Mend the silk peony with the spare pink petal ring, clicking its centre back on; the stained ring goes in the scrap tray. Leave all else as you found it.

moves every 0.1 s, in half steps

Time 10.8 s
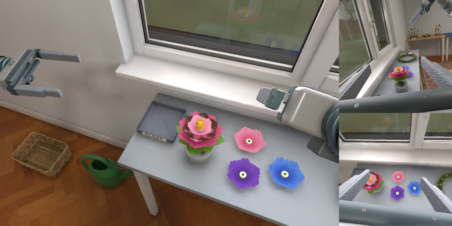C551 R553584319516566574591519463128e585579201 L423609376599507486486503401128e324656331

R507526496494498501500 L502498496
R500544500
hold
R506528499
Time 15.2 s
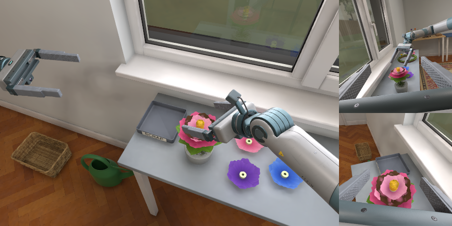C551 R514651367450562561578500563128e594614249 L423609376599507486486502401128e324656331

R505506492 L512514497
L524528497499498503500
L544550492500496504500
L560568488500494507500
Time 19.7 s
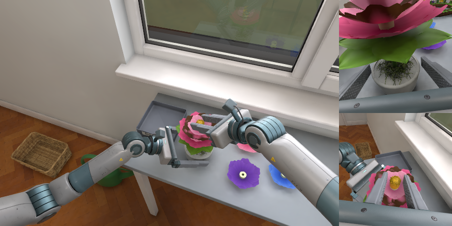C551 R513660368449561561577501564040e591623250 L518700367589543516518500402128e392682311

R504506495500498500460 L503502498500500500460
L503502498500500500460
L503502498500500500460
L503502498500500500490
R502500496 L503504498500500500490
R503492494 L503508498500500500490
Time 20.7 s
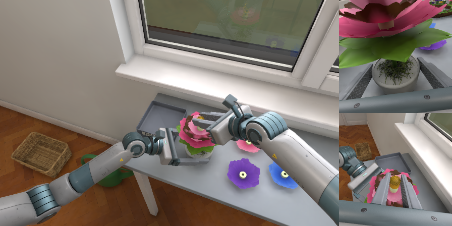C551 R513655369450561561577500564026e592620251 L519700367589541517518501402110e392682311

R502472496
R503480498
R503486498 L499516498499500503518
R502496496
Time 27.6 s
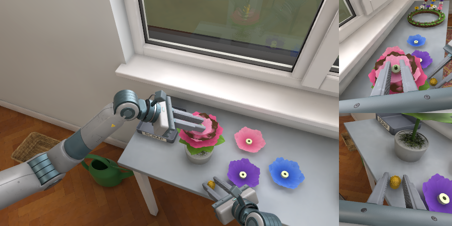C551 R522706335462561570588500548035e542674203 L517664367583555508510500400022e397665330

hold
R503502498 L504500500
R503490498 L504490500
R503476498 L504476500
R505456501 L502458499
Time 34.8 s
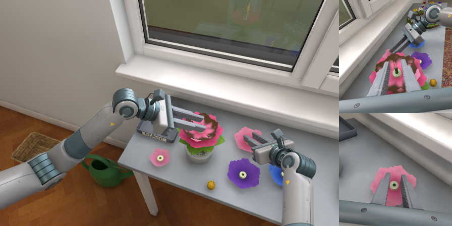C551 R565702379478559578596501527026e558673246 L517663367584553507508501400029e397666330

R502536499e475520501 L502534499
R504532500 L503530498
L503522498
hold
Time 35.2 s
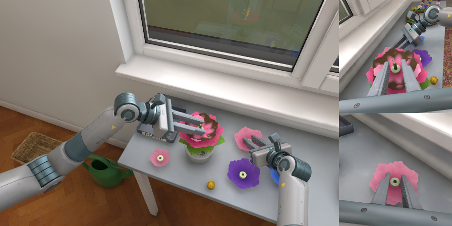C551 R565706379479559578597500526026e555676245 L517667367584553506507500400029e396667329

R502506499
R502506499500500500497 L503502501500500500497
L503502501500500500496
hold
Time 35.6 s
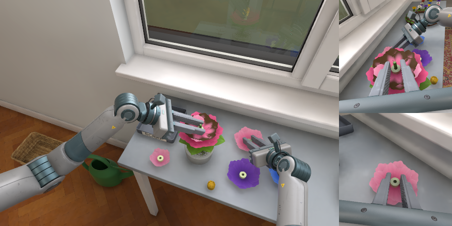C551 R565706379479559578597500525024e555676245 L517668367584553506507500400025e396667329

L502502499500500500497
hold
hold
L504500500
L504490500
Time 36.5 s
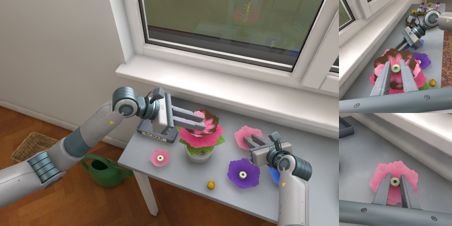C551 R565703378479559578597500526023e556675245 L517660367584553506507500400023e397665331

R482410490500488500500 L500434500e480480526
R470386485498484501500 L494440506
R461376481498480501497e545460509 L483450515498498501500
R452374477500478500496 L457468537498494501500
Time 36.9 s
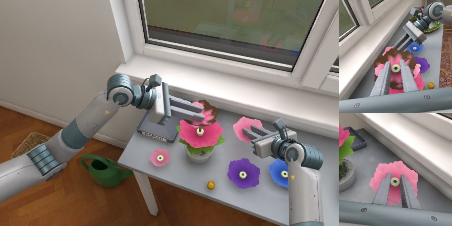C551 R559683376473559576594500534023e562669244 L515649368584554507508500400022e399660335

R445376477500476500509 L432488559500490500500
R433380477500474500500 L417518575500486500500
R424386478501472502497 L416542582500482500500
R410400477499472503509 L422566581500480500500
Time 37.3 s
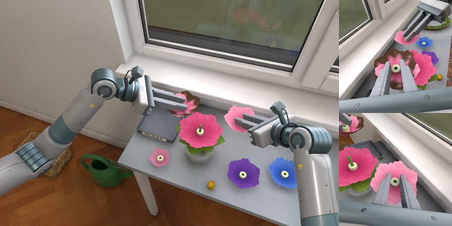C551 R547662372462559571588500547022e570661246 L501652381583554514516500401022e389660338

R396416478499472503500e523470554 L429582577500478500500e409548472
R380440478499474503500e509484562 L438594572500478500500
R372464480501478502500e496498565 L443602569500476500500
R377492484501482502500e486510562 L448608566500476500500
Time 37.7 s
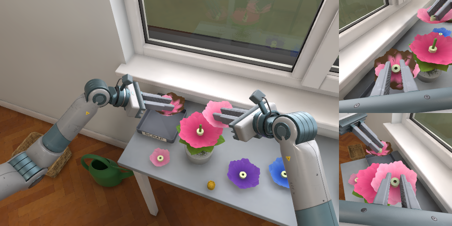C551 R529652369453559565581500558022e572658251 L491665392581553523527500404022e380667333

R393516489501486502500e478520557 L452614561500476500500
R429528493501490502500e476522546 L460618554500478500500
R462532495e479518536 L466618548501480502500
R489524497e486510531 L473614537501484502500
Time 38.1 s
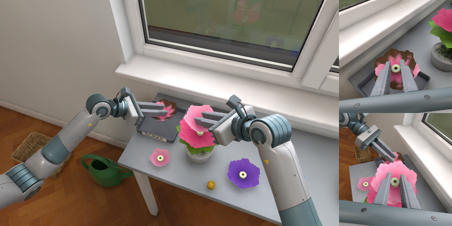C551 R514655368449559563577500563022e569662253 L482688403577553534541500409022e376674326

Re490506534 L479606527501488502500
R503508498 L488586514502492499500
L495564508500494500497
L501544502500498500509
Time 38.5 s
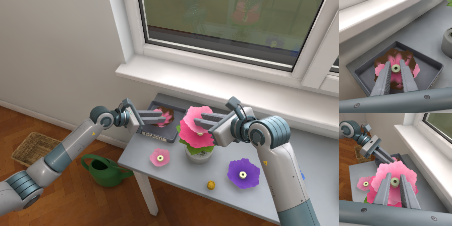C551 R514656368449559563577500563022e569663253 L480702406576553538545500411022e375678321

L503532498
L502522496
hold
L502504499
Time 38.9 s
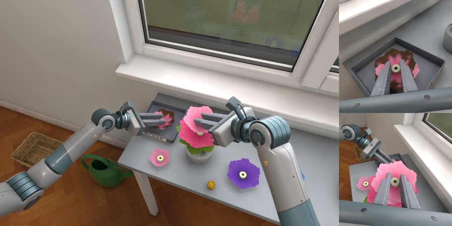C551 R514656368449559563577500563022e569663253 L480705406576553538545500411022e375679320

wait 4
R501506497
R501510497
R501516497
R503518498
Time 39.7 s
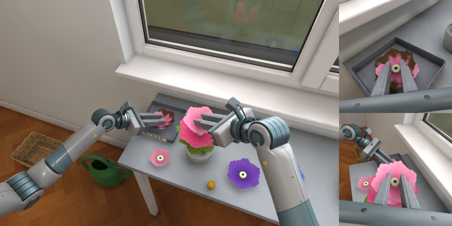C551 R513657368449559563577500563022e568663252 L480705406576553538545500410021e375679320

R503518498
R503518498
R501518497
R503518498
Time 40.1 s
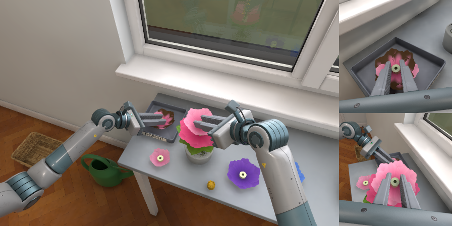C551 R513660368449559563577500563022e568664252 L480705406576553538545500410021e375679320

R503518498
R503518498
R503518498
R502518499
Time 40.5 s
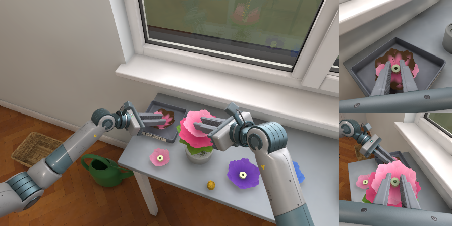C551 R514662368449559563577500563022e567665251 L480705406576553538545500410021e375679320

R502518499
R502518499
R503518498
R503518498
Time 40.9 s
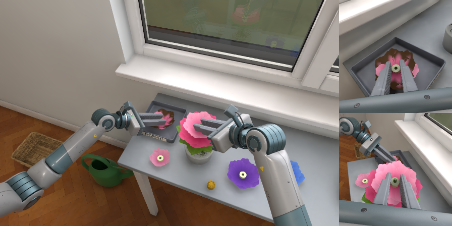C551 R513664368449559563577500563022e566666250 L480705406576553538545500410021e375679320

R503518498
R502516499
R502514499
R502512499
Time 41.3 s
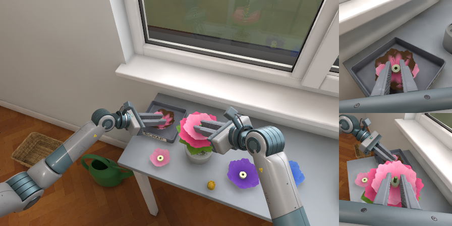C551 R513666368449559563577500563022e566666249 L480705406576553538545500410021e375679320

R503510498
hold
hold
hold
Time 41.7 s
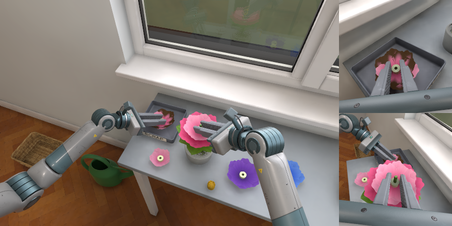C551 R514667368449559563577500563022e565666249 L480705406576553538545500410021e375679320

hold
hold
hold
hold
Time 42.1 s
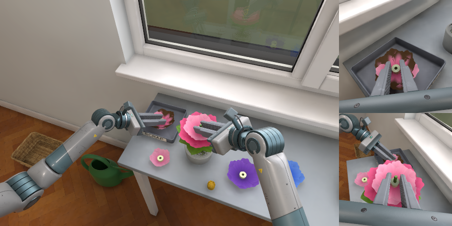C551 R514667368449559563577500563022e565666249 L480705406576553538545500410021e375679320

hold
hold
hold
hold
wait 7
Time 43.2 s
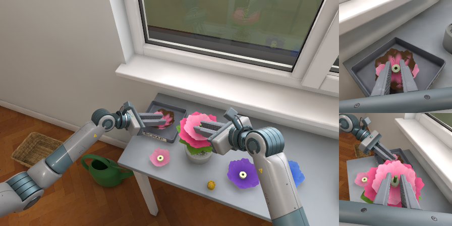C551 R514667368449559563577500563022e565666249 L480705406576553538545500410021e375679320

R501504497500500500504
L502502499500498500504
hold
hold
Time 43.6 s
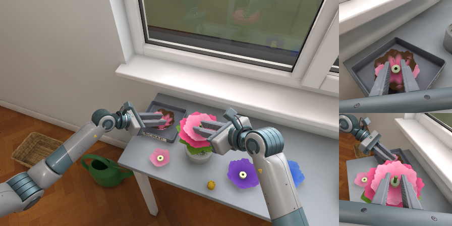C551 R513667368449559563578500563026e565666249 L480705406575553538545500411025e375679320

hold
R503498498 L502494499
R503484498 L502484499
R505464497 L501468495
R504448495500498500514 L503456485501502502503
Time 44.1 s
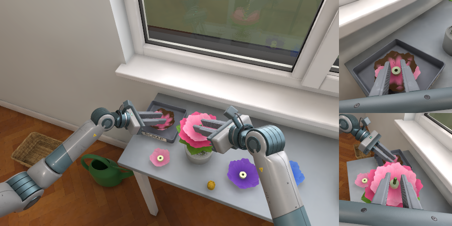C551 R514665368449559563578500563026e566665250 L480703406575553538545500411025e375679320

R515444477500500500500 L502454460501506502500
R533450453497502499500e522474506 L502462429500508500500
R550476424498506501500e515480463 L501476400500512500500
R560502404498508501500e505492425 L501486381500514500500
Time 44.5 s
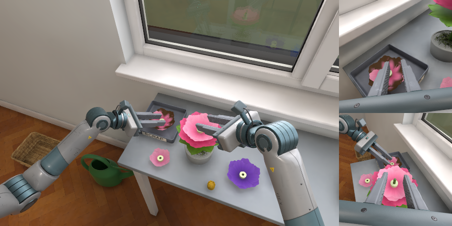C551 R518655362450559563579500562040e570661246 L480695396577553536542500409028e372680317

R556538397498508501500e485510404 L501496372499516503500
R543568405497510499500 L502502369498516501500
R526596418497510499500 L501508376498516501500
R511614433497512499500 L500512386498514501500
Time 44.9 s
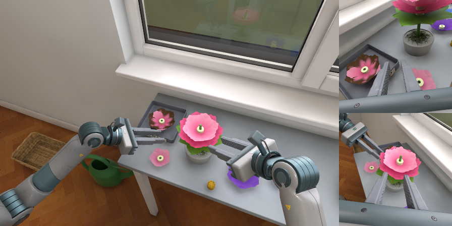C551 R526664345454560566582500557040e564665224 L479694375579554529534500406028e366686308

R498624445497510499500 L502516408
R491628457499510498500 L502520436500506500500
R487626466499510498500 L503518466
R484620472499508498500 L503514485
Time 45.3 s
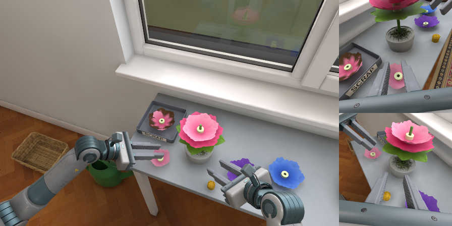C551 R524684337459560569586500551040e550672209 L479697362580554525530500404028e363689302

R486602480497506499500
R489576486
R495548491
hold
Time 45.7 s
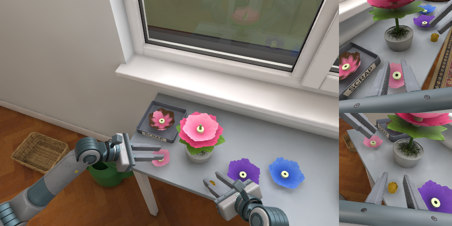C551 R522698335461561569587500549040e542675205 L479697361580554525529500404028e363689301

hold
hold
L502504499
L503512501
L501524502
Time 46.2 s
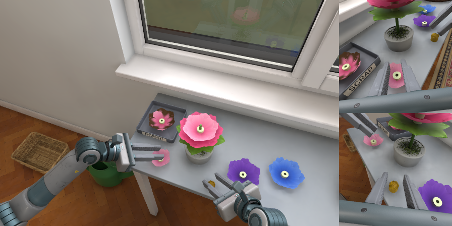C551 R522699335461561569587500549040e541675205 L479697361580554525529500404028e363689301

L501536502
R502504499500500500500 L501544502
L503540501
L502534499
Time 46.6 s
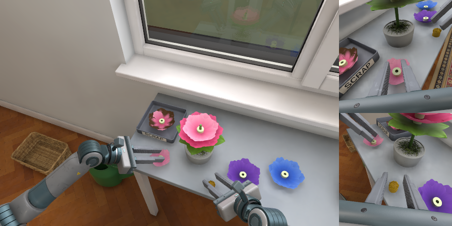C551 R522699335462561569588500548040e541675205 L479704362580554525529500404028e362690300

L503522498
hold
hold
L502504499499502503497
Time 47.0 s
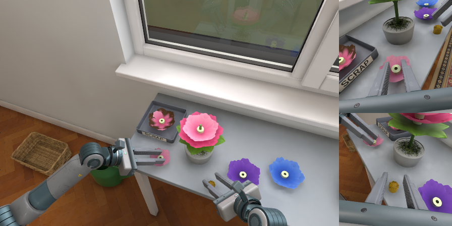C551 R522699335462561569588500548040e541675205 L479706362580554525529500404028e362690299

hold
L502502499500500500497
hold
L501502497500500500497
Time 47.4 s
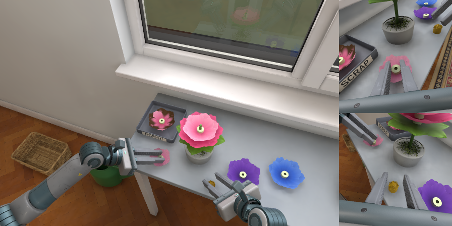C551 R522699335462561569588500548040e541675205 L479706362580555524529500404022e362690299

hold
L502500499
L503488498500500500496
L503470498500500500509
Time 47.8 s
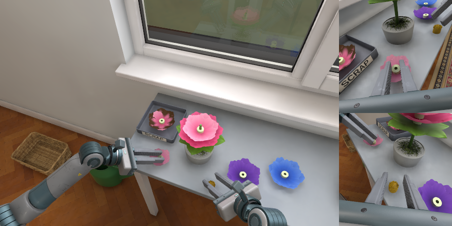C551 R522699335462561569588500548040e541675205 L479706362580555524529500404020e362690300

L504436491
L504408484500502500497
L509386472500504500500
L514376464500506500500
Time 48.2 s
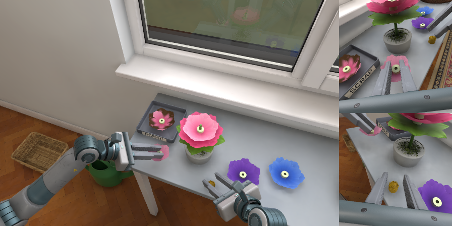C551 R522699335462561569588500548040e541675205 L479692360580555523528500404020e364688303

L522372459500506500496
L532374460500506500509
L550378470500508500500
L567388484500508500500
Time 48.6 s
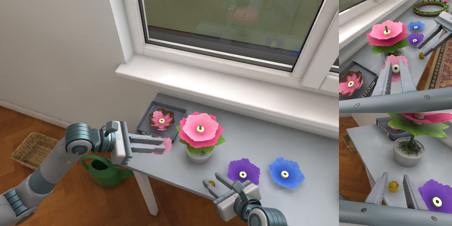C551 R522699335462561569588500548040e541675205 L484669353581555521525500403019e373683313

L587404506498508501500e567450567
L602422528498506501500
L612444548500506500500
L615462560500506500500
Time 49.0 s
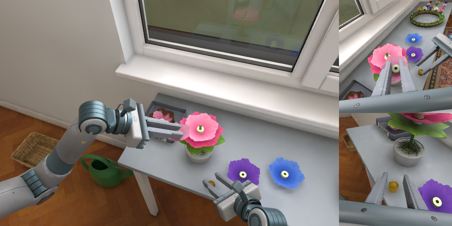C551 R522699335462561569588500548040e541675205 L500654357582555517520500402019e391673324

L606488561
L588510555
L558528535
L530532519501500497500
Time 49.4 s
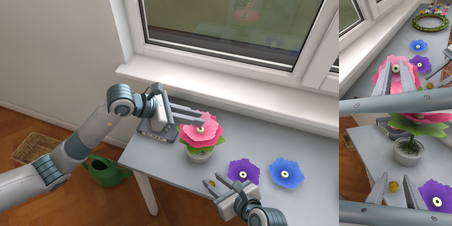C551 R522699335462561569588500548040e541675205 L516654366582556515518500402019e402665329

L511526507
hold
hold
hold
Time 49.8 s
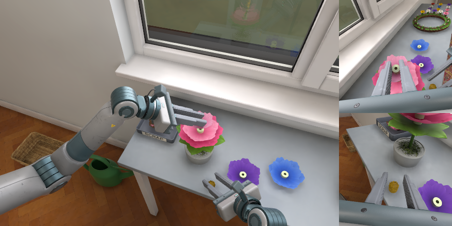C551 R522699335462561569588500548040e541675204 L517656367583555515518500402019e402666328

hold
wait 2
R501508497 L502504499
R501512497 L502508499
R501516497 L502512499
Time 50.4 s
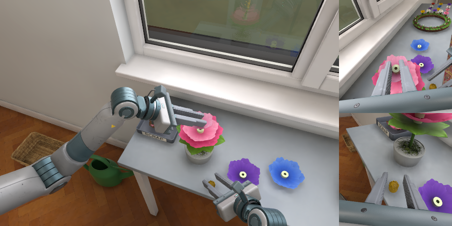C551 R522700335462561569588500548040e541675204 L517657367582555515518500402019e402666328

R501516497 L502516499
R501518497 L503516501
R501518497 L503516501
R501518497 L503518501
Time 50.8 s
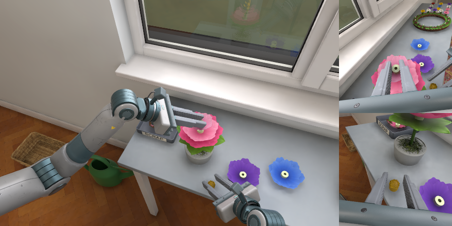C551 R522702335462561569588500548040e540676204 L517658367583554515518500402019e401667327

R502518499 L503522501
R502520499 L503526501499500503500
R504500500500500500500 L504502500499500503496
L504502500499500503509
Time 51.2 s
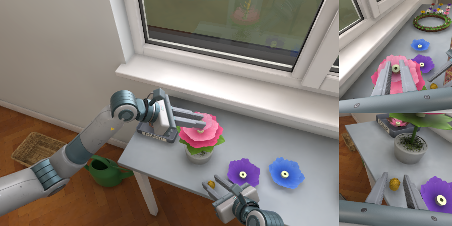C551 R522703335462561570588500548040e540676204 L516658367583554515518501402019e401668327

hold
hold
R500504496
hold
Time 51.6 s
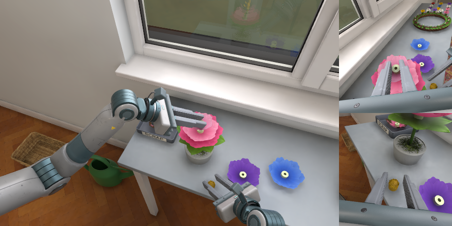C551 R522702335462561570588500548040e540676204 L517658367583554515518500402019e401667327

R498506497 L503504501
R498508497498498501500 L503508501498500501500
R496512498 L503512501
R499514498 L503518501
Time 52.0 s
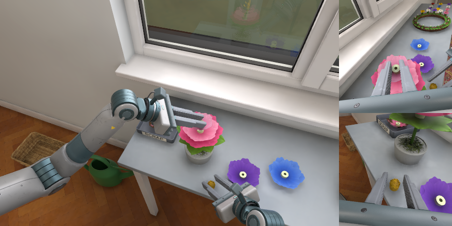C551 R521703335462561569588500548040e540676204 L517658367583554515518500402019e401667327

R500516500 L503522501
R502518499 L503526501
R502518499 L503530501
R503518498 L503534501499498505509
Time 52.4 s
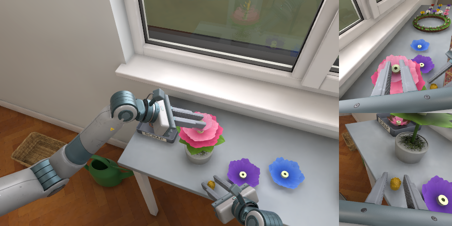C551 R521704335462561569588500548040e539676204 L516659367584552515518501402020e400668327

R502518499 L503538501499498505509
R504500500 L504504500498500504509
L505502501498500504509
R504494500500500500500 L507502500499500505509
